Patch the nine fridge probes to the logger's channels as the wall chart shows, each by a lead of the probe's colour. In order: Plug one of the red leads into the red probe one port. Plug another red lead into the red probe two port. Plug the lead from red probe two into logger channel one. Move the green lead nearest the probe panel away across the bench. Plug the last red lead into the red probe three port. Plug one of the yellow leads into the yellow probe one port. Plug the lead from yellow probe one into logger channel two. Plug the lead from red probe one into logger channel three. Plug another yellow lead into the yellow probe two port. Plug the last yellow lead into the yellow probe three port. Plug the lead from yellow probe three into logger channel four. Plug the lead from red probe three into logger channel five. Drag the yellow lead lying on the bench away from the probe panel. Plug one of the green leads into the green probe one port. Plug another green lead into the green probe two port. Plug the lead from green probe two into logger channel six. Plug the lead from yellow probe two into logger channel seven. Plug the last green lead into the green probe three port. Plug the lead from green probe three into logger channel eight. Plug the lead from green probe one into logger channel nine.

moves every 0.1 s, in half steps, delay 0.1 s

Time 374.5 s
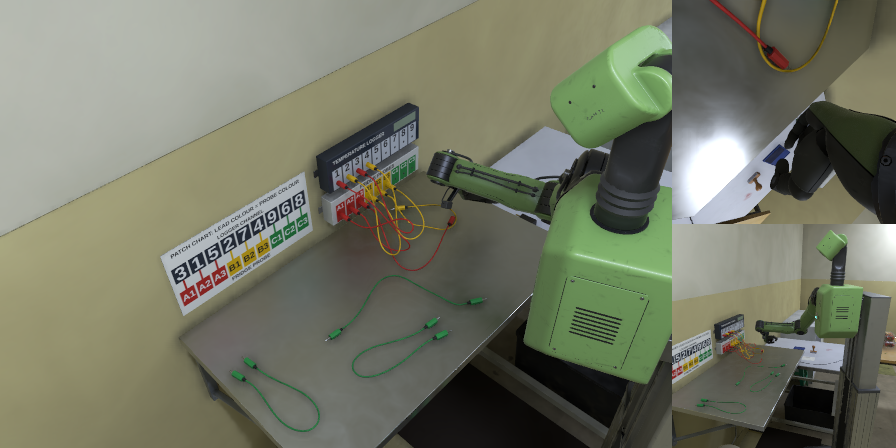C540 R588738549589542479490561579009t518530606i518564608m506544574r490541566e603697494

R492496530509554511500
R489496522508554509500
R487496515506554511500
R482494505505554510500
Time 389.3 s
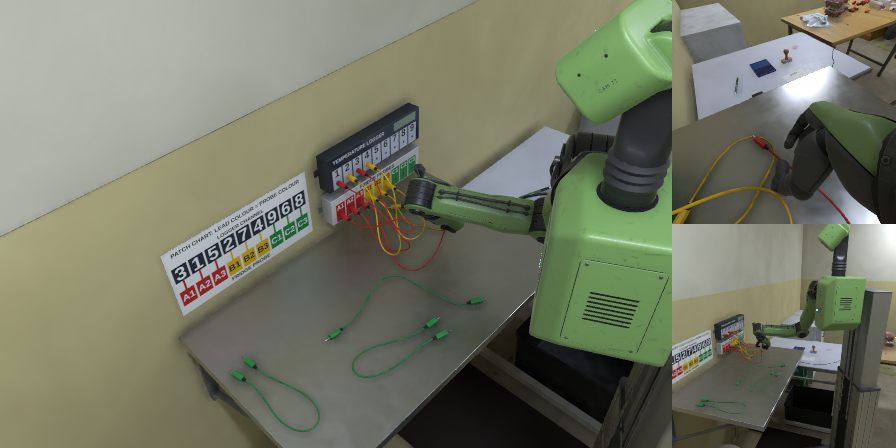C540 R549739532478580555597526501009t517529607i518564608m507544574r490540566e601699479

R494494484
hold
hold
hold
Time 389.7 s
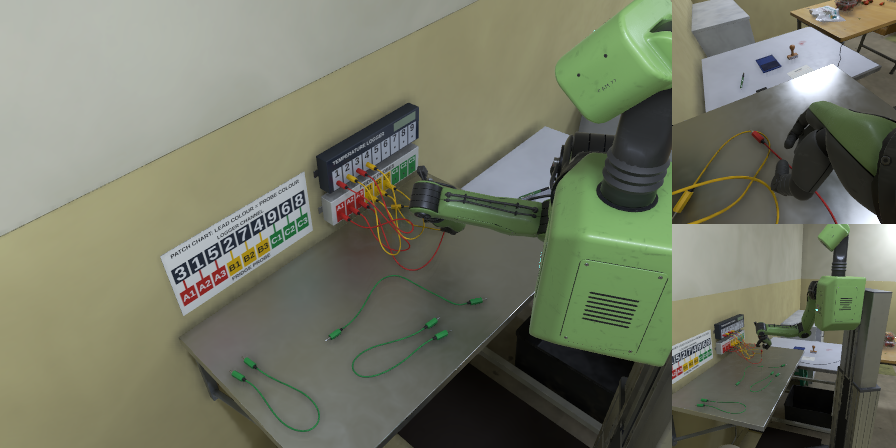C540 R548738530475580555596527504009t517529607i518564608m507544574r490540566e602700479

R502508517499508496500
R507518534498516491500
R512526551493524487500
R517532560489528483500
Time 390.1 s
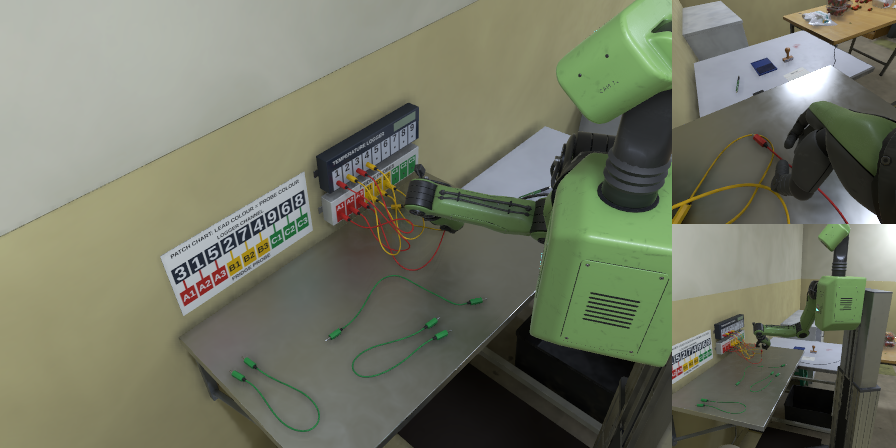C540 R550741536485582555597522494009t517529607i518564608m507544574r490540566e596699481

R525532559485532481500
R529530549482534481500
R525526536479530484500
R519524523481524488500
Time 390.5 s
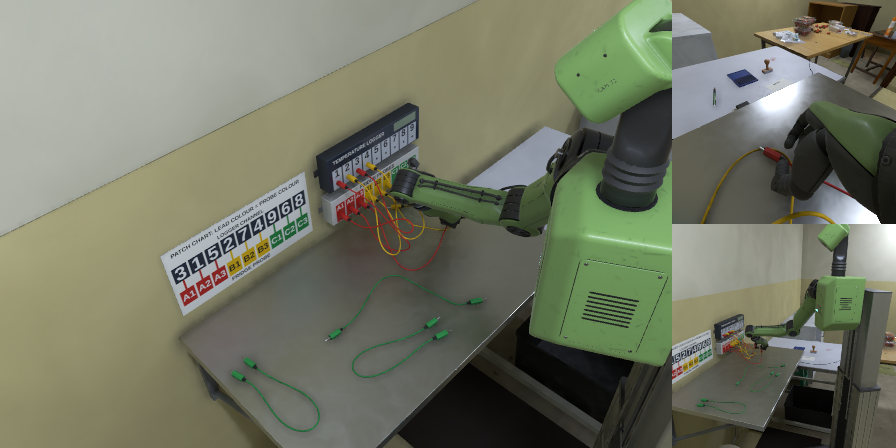C540 R556748546508589544595507470009t517529607i518564608m507544574r490540566e581694486

R512522510483518494500
R506522503486510497500
R501524499492504500500
R501524499497502503500
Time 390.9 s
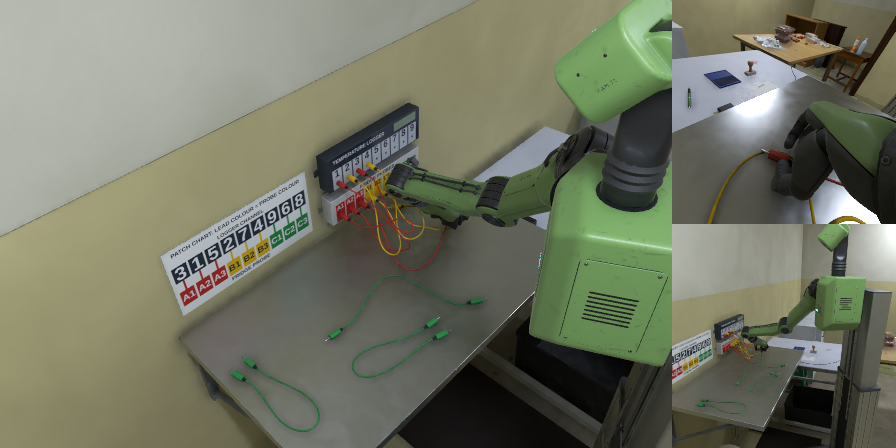C540 R557754548514593534592500461009t517529607i518564608m507544574r490540566e572690489

R501516499
Rt500504499i500496500
Rt500505499i500495500
Rt500504500
